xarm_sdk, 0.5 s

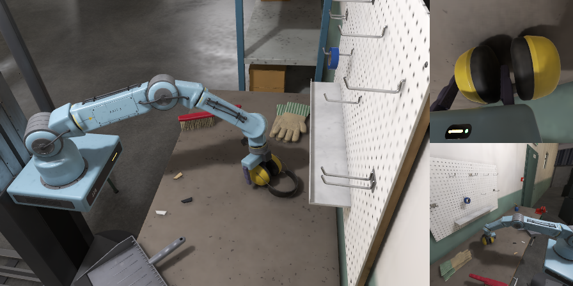R 744 179 42, 17 -13 -98, 56 83 -1, 72. Base. Camera 832 -756 1024, -20 72 -67, 98 20 -8
arm.set_servo_cartesian([744.0, 178.5, 42.5, -179.3, 12.0, 146.3])
arm.set_gripper_position(850)
base.move(0.0, 0.0, 0.0)

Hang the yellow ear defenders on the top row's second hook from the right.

arm.set_servo_cartesian([742.9, 175.7, 42.7, -179.3, 12.0, 146.3])
arm.set_gripper_position(389)
